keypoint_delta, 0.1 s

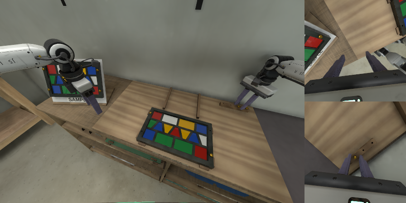R 525 452 407, 0 100 0, -34 0 94, 30. L -287 376 330, 0 100 0, 76 0 -65, 82. Base. Head 0 46. Camera 500, 0 72 70, 100 0 0

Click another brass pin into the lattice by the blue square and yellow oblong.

R500500500490500528510500471 L500500500 B500500500
